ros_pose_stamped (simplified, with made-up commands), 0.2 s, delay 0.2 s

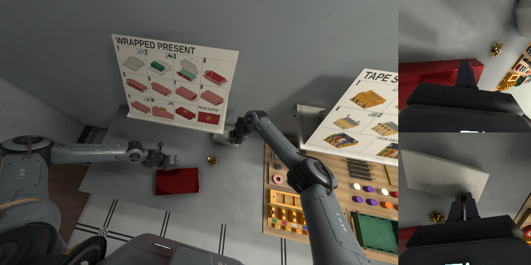R 533 -130 80, 0 0 -100, 28 -96 0, 12. L 322 160 88, 15 -47 -87, 26 -83 50, 0. Base. Camera 216 13 890, 37 9 -92, 24 -97 0
right_pose: {position: {x: 0.5330, y: -0.1296, z: 0.0801}, orientation: {x: -0.990, y: -0.139, z: -0.001, w: 0.001}}
right_gripper: {position: 0.0117}
left_pose: {position: {x: 0.3218, y: 0.1604, z: 0.0878}, orientation: {x: 0.955, y: 0.146, z: 0.040, w: 0.255}}
left_gripper: {position: 0.0000}
base: {forward: 0.0000, left: 0.0000, turn_left: 0.000}

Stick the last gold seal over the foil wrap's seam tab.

right_pose: {position: {x: 0.5334, y: -0.1292, z: 0.0710}, orientation: {x: -0.990, y: -0.140, z: -0.001, w: 0.001}}
right_gripper: {position: 0.0115}
left_pose: {position: {x: 0.3213, y: 0.1605, z: 0.0877}, orientation: {x: 0.955, y: 0.146, z: 0.040, w: 0.255}}
base: {forward: -0.0002, left: 0.0000, turn_left: 0.000}
